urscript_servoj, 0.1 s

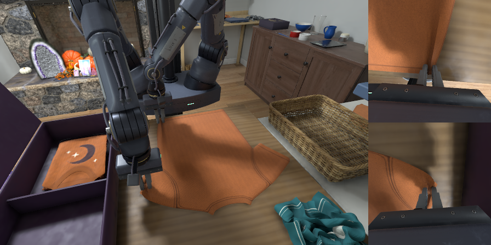R joints -12 52 -15 82 -11 48 10, 554 -180 14, 0 0 -100, 0 -100 0, 10. L joints -42 54 17 115 -44 38 95, 248 -94 14, 0 0 -100, 0 -100 0, 10. Torso joints 461. Base. Camera 888 -129 485, -77 17 -61, 23 97 -3
servoj([-0.2129, 0.9132, -0.2645, 1.4260, -0.1943, 0.8407, 0.1815]) # right
rq_move(232) # right
servoj([-0.7342, 0.9365, 0.2970, 2.0088, -0.7614, 0.6711, 1.6582]) # left
rq_move(231) # left
set_torso([0.461])
set_base([0.000, 0.000, 0.0000])

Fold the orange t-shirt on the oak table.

servoj([-0.2180, 0.9185, -0.2639, 1.4247, -0.1930, 0.8395, 0.1875]) # right
rq_move(239) # right
servoj([-0.7313, 0.9371, 0.2918, 2.0156, -0.7660, 0.6633, 1.6583]) # left
rq_move(238) # left
